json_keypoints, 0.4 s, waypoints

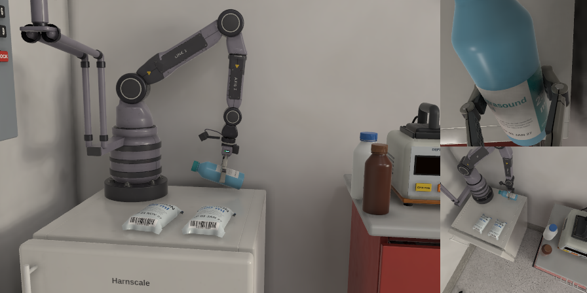R 276 41 59, -15 -2 -99, -15 99 0, 54. Camera 484 -1396 406, -15 97 -17, 99 15 0
{"arm": {"points": [294.6, 44.3, 177.1, 281.8, 4.8, 58.6, 270.7, 78.0, 58.6]}}

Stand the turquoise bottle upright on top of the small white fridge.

{"arm": {"points": [348.2, 49.1, 184.1, 292.4, 11.2, 79.7, 285.9, 75.5, 79.9]}}
